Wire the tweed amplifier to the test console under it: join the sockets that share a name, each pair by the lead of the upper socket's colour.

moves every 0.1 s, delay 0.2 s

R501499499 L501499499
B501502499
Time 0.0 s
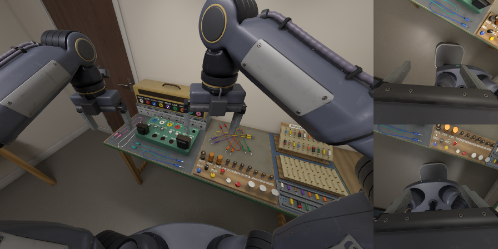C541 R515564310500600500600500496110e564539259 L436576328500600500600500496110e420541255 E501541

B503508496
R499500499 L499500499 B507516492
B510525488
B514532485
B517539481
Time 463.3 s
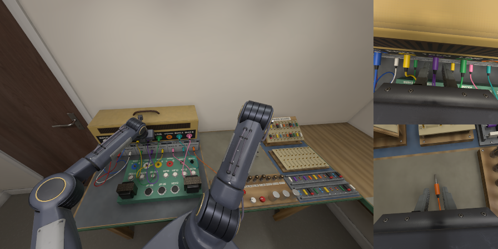C541 R614680374553585503506500400028e557568331 L440650381497590544600500508027e406600285 E460541

L538495496507500501500
L535502501506500501500
L520510506
L505516508
L499517509
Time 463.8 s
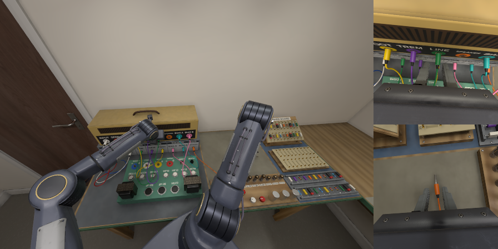C541 R613680374553585503506500400028e557568331 L456647379496585552600500508027e409595285 E460541

L499513508
L500507503
L500502500501501500500
hold
L499499498500500500472
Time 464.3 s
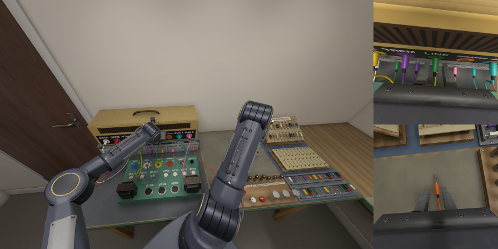C541 R613680374553585503506500400028e557568331 L456654383496585552600500508027e413600288 E460541

hold
hold
hold
hold
hold
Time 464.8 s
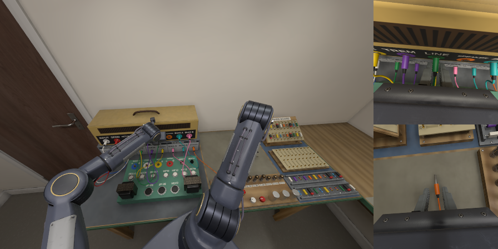C541 R613680374553585503506500400028e557568331 L456654383496585553600500507013e413600288 E460541

hold
L500499503
L500499507
L499499512
L498499515
L498499514
hold
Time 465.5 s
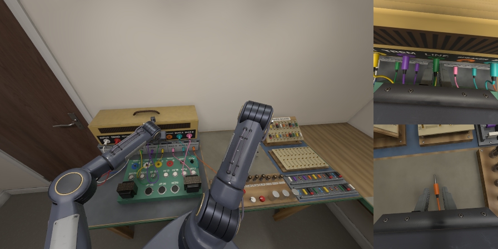C541 R614680375553585503506500400028e557568332 L456654385496586551600500507013e415601290 E460541

hold
hold
R503509501500497500500 L500499506e496503499
R505519501500495500500 L500499501e491503497
R504524500500496500500 L500499500e493500497
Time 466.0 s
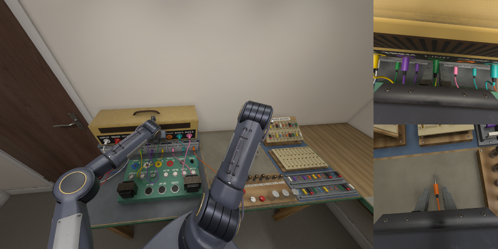C541 R614680375553585504507500400028e557568333 L456654386496587550600501508012e416601291 E460541

R502523499
R500518499
R500511499501499500472 L501498501502500500515
R500505499
R500502498500500500500
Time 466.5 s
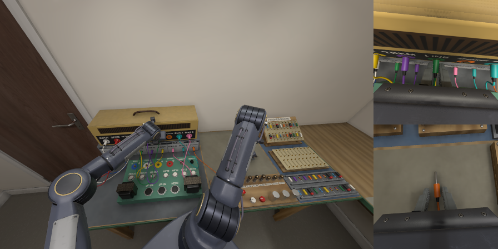C541 R615692374552585506512500401028e558575337 L455654384496586551600500508012e414601289 E460541

hold
hold
hold
R499500499 L499498498
R497491499 L500489493
R493478498 L499480486
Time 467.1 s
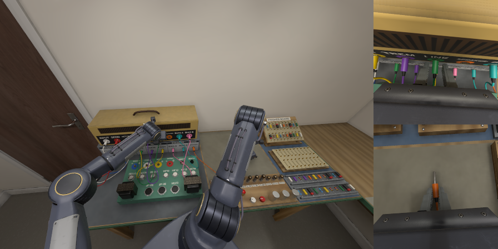C541 R615692374553585506512500401013e558576338 L456654385496585552600500507027e414601289 E460541

R486464497500499500500 L491475481
R477459497500497501500e493469475 L480476481
R466462499500494501500e490470475 L466484486
R459470499500492500500e486474478 L454495491
R454474499500490500500 L449500493
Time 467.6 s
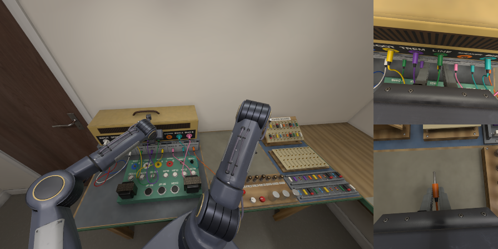C541 R609679374552585508514501401013e554565330 L451644378496585553600500508027e407594284 E460541

R452476499500490500500 L450500493e472507482
R452476498499490501500 L450498493e474507481
R451476498499490501500 L448500493e477506482
R451476498500490501500 L447499493e479506482
R451476499500490500500 L448499492e481507483
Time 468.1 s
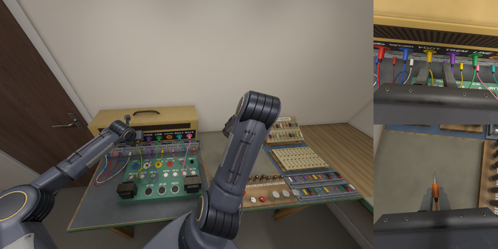C541 R584664375549585517532500405013e547552317 L425644375496585553600500507027e392596274 E460541

R452477499500489500500 L450499493e484507485
R451478499500488500500 L451500494e486508486
R451480498500488500500 L464506499
R450481498500486500500 L478513504
R448483497500484500500 L489517508
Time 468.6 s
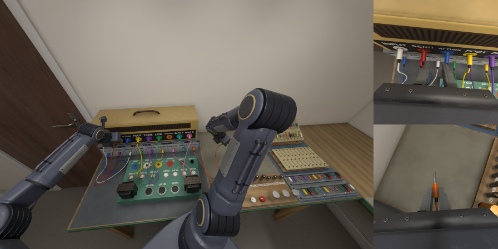C541 R557652375545585527551500414013e544545306 L397644373496585553600500507027e382599265 E460541

R448487497501483500500 L496517509
R447490496501480499500 L500515509
R446492496502478499500 L500512508
R444496495502476499500 L500507504
R445499494503476499500
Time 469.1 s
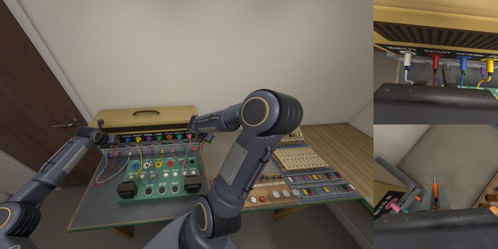C541 R529644374535585540575500434013e543543302 L390652377496585553600500507027e383605269 E460541

R445500493503475499500
R446501493502475500500
R448503492502476500500
R450506490501477500500
R456512488499481500500
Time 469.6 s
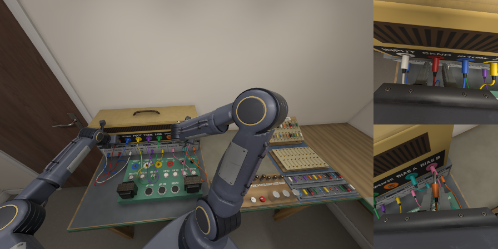C541 R498643372514582556597500475013e539544306 L390654379496585553600500507027e384606270 E460541

R463517488497485501500
R475518496496491500500
R485516505496496500500
R491511511
R496505512
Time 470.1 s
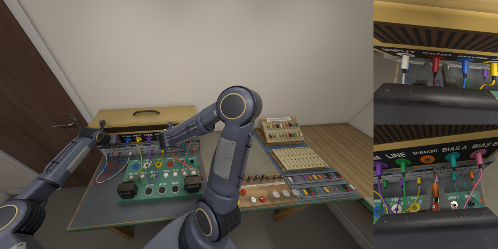C541 R476650369497583555600500506013e532547316 L391654379496585553600500508027e384606270 E460541

R499501508500500500500
hold
hold
hold
hold
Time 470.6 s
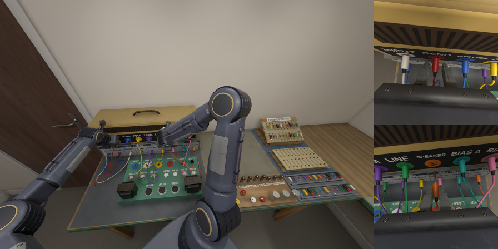C541 R474654374496585553600500507013e529550321 L391654379496585553600500508027e384606270 E460541

hold
L500499499500500500472
hold
R500499499
hold
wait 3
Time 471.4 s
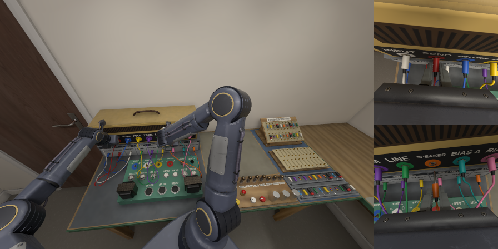C541 R474654374496585553600500507013e529550321 L390654379496585553600500508013e384606270 E460541

L500499503
L500499507
L499499512501500500500
L499500516
L499500515
hold
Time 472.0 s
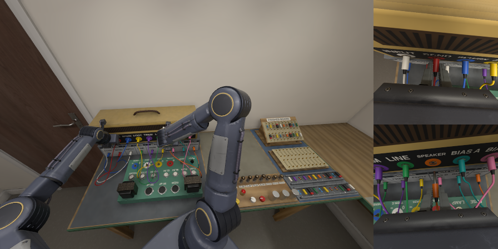C541 R474653374496584553600500507013e529550322 L390654380496586551600500507013e386607273 E460541

hold
hold
hold
hold
L500499506
L501499502504500500515
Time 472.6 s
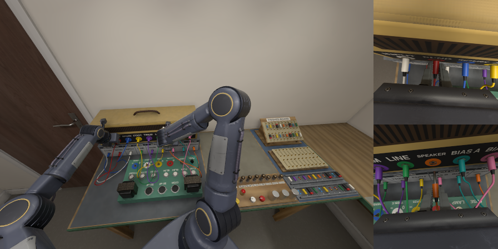C541 R474653374496584553600500507013e529550322 L390654382497587550600500507013e387607275 E460541

L501499501
L501499501
hold
hold
hold
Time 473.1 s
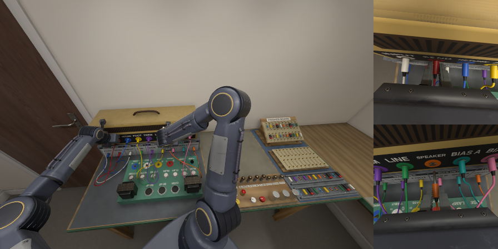C541 R474654374496585553600500507013e529550321 L390654380497586551600500507018e386606272 E460541

hold
hold
hold
R499499503501500500500
R497499507e499505507
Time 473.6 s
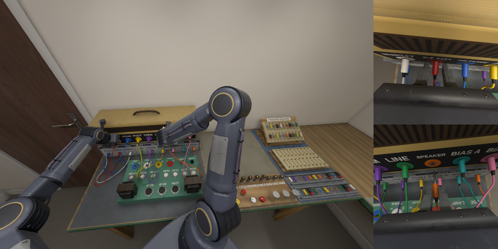C541 R474654373496585553600500507013e529550321 L390654381497585553600500507028e385606271 E460541

R497500508501500500500
R499500508
R500499508
R500499508
R499499510
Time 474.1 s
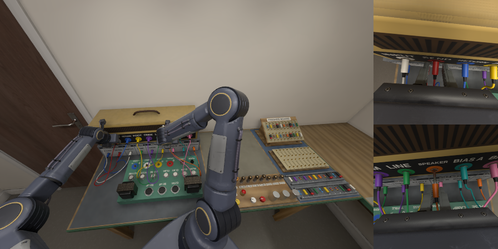C541 R473654378496584554600500507013e529551323 L390654381497585553600499507028e385606271 E460541

R499498513
R499499514
R499499516
R498498518
R498498524
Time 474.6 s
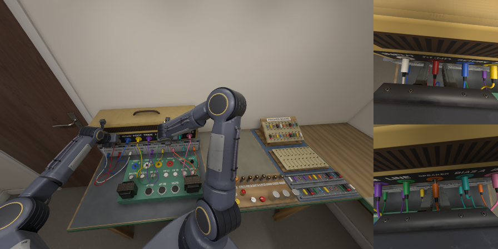C541 R472654384496585553600500507013e528553326 L390654381497585553600500507028e385606272 E460541

R498498520503500501500
hold
hold
hold
R500498507 L501491495e495498493
R500498502504500501515 L501481487
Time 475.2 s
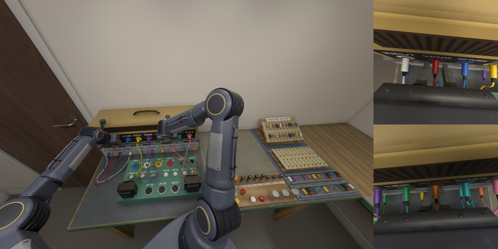C541 R472654388497586551600500507013e527554329 L390654381497585553600499507028e385607273 E460541

R500498501 L497476474500501501500
R500498501 L492477464501502501500
L486483456502504500500
L483490451502505499500e472496451
L481494450502505500500e475501450
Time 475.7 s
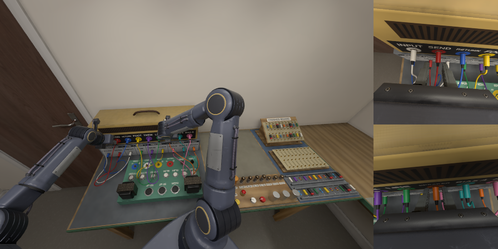C541 R472654387496584553600500507028e527554327 L389645370496584553600500506028e378601261 E460541

L481495450501505500500e480500449
L481494450501505500500e484499448
L481494452502505500500e488500450
L482495455502505499500e491504453
L485496459501504499500e494505459
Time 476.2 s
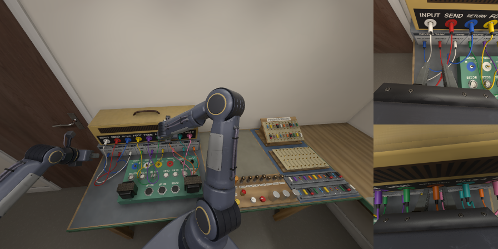C541 R472653387496584554600500507028e528554327 L378641344501582557600500497028e366598234 E460541

L489497469501503500500e497504470
L493498480
L497499490500501500500
hold
hold
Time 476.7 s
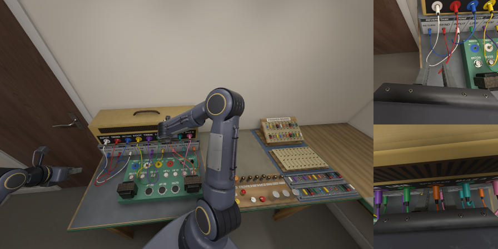C541 R472654387496584554600500507028e528554327 L370640326505581559600500490028e363600214 E460541

hold
hold
hold
R502500499 L501499500
hold
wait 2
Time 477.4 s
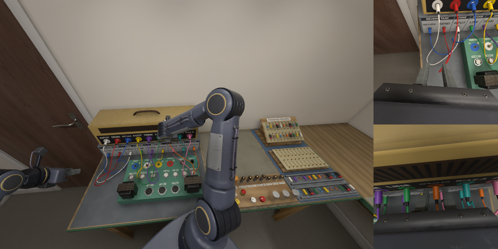C541 R472654387496584554600500507028e528554327 L370640325506581558600500490028e363600213 E460541

R501491494
R501481487
R501474477
R500472470499500500500
R498474463497500500500
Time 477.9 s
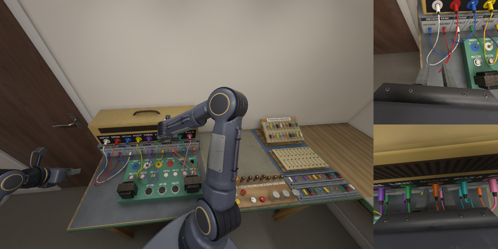C541 R473650384496584554600500507028e529551323 L370640325506581558600500490028e363600213 E460541

R496477458496500499500
R495477455496500499500
R495479456496500500500
R495480459496500500500
R496482463496500500500
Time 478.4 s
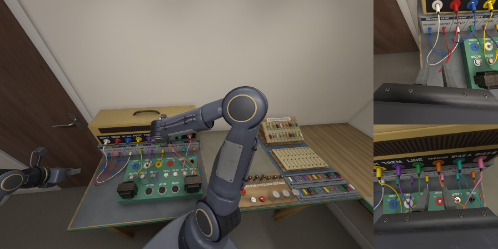C541 R471636364496586550600500507028e535545310 L370640325506581558600500490028e363600213 E460541

R497488473
R498492483498500500500
R500496492
R501498497
hold
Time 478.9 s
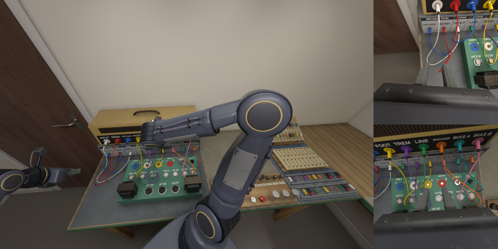C541 R468628347496589546600501507028e539542303 L370640326506581558600500490028e363600213 E460541

hold
hold
hold
hold
hold
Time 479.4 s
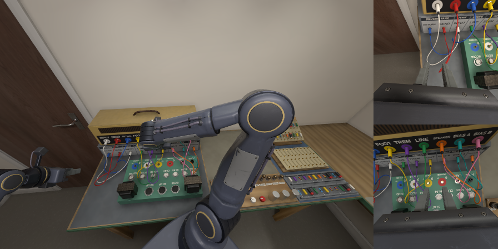C541 R468628347496589545600501507028e539542302 L370640326506581558600500490028e363600213 E460541

hold
hold
hold
hold
hold
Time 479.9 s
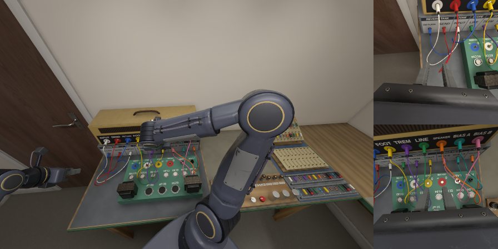C541 R468628347496589545600501507028e539542302 L370640326506581558600500490028e363600213 E460541

done
